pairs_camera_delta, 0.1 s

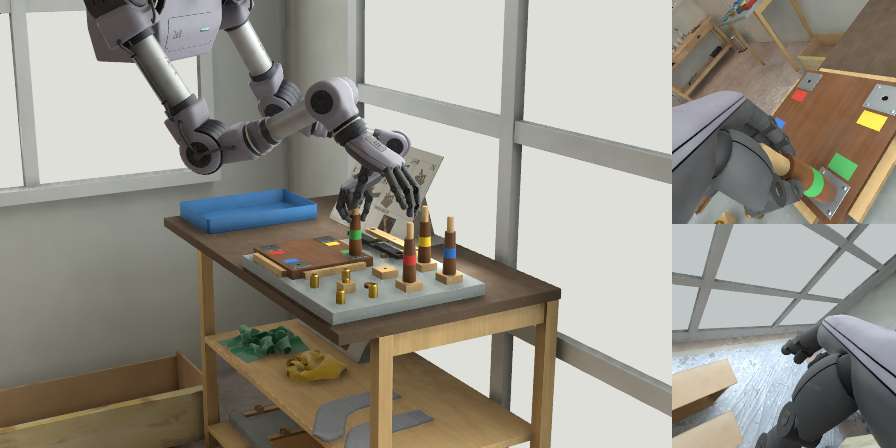R 90 -35 1930, 0 96 27, 94 9 -34, 96, tips 15 -12 123, 26 105 124, 5 106 125, -16 106 122, -40 102 103. L 51 -19 2733, 0 96 26, 100 -2 6, 22, tips 15 -28 124, 22 -65 126, 5 -64 125, -12 -43 55, -28 -40 51. Base. Camera 1716, 0 -96 -27

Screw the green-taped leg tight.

R: position x=+0 y=+0 z=+0 | L: position x=+0 y=+0 z=+0 rotation rx=+0.0 ry=-9.2 rz=-2.5 grip=-1 thumb thumb_x=+1 thumb_y=-1 thumb_z=+0 index index_x=+0 index_y=-1 index_z=+0 middle middle_x=+0 middle_y=+0 middle_z=-1 ring ring_x=+0 ring_y=+1 ring_z=+1 little little_x=+0 little_y=+0 little_z=+1
